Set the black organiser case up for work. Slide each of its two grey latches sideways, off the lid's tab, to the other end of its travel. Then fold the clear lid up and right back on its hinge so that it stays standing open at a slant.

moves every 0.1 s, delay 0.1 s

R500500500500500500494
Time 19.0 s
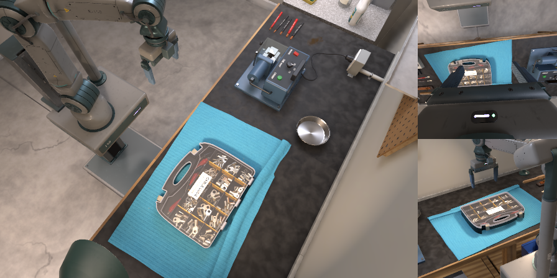C566 R465672388499600500555500583110e378625396

R504505498500498501500
R510512494500495503484
R518522489499491506500
R525531486499487508487
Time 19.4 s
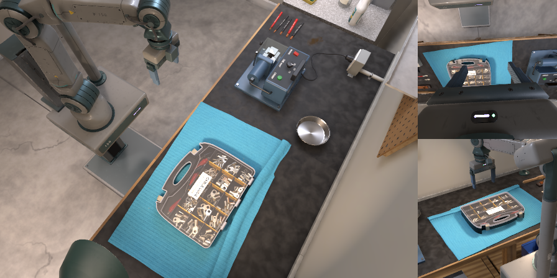C566 R467675386497600500551502586093e381625395

R528537485499484509500
R528539484499483509488
R525539484499484509500
R523539485499484509487
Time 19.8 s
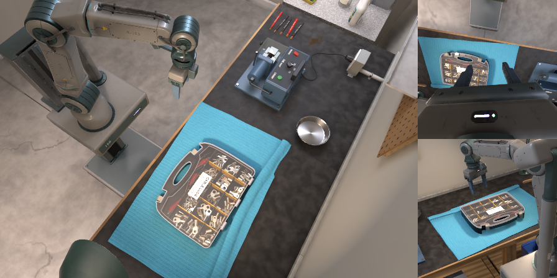C566 R478690380484599497530508595068e397627390

R522539485499483510500
R520539486499483510488
R517539487499483509500
R515539489499483509487
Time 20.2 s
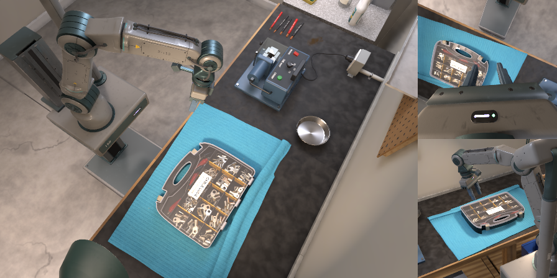C566 R487706374472595490506512599043e415633385

R513539490499483509500
R512539491499484510488
R509539491499484510500
R507538492499483509489
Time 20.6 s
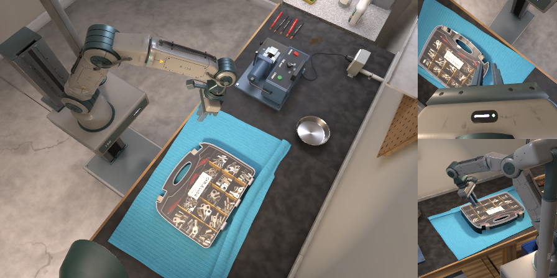C566 R492722370462591482481512597018e428641383

R506538494499483509500
R504538495499483509495
R501539495499483509500
R498539494499483509500
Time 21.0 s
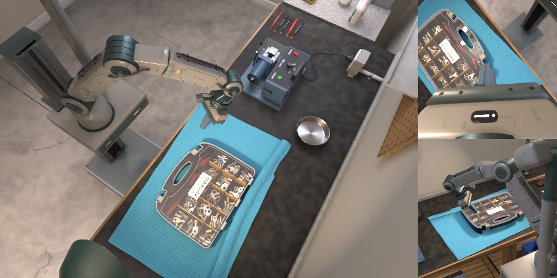C566 R494738368456585471457508590000e439650382

R493537490499484509500
R488534486499485509500
R486527486499487508500
R488520489500490506500
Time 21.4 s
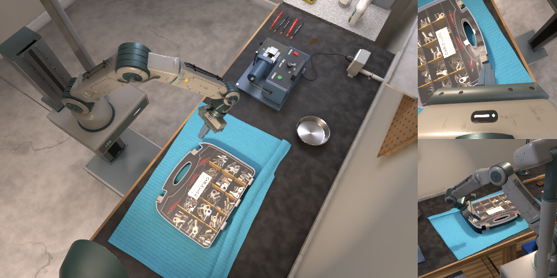C566 R491753364453579460437502578000e445656382

R493512494500494503500
R497505497
hold
hold
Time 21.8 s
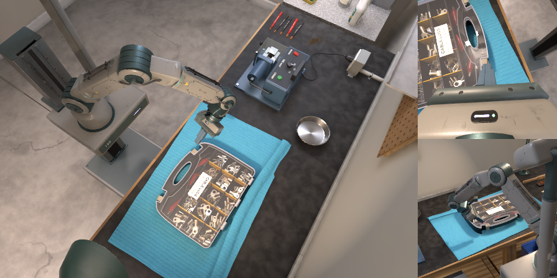C566 R488757361453577456431500573000e446658381

R499500499
R493503493
R486508486
R485515484
R489521488
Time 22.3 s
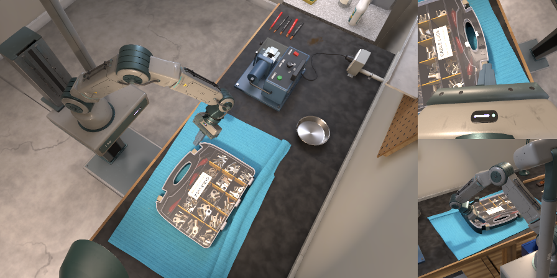C566 R486758359453577456432500573000e445657380

R495521495
R498516498
R499508500
R500503500
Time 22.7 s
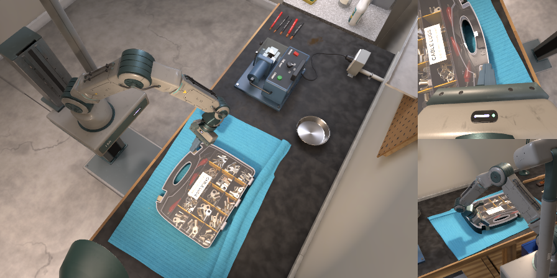C566 R483766356453577456432500573000e447659378

hold
hold
R503504504
R507504507
R511504510
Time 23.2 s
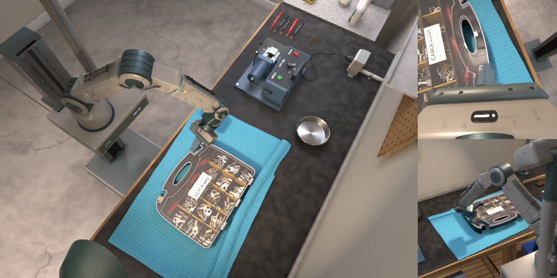C566 R483766356453576456432500573000e448660378

R511504511
R510504511
R509502510
R506495507
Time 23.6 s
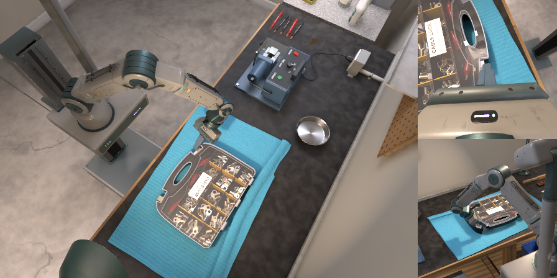C566 R487766359453576456432500573000e450662380

R503488505
R501488502
hold
hold
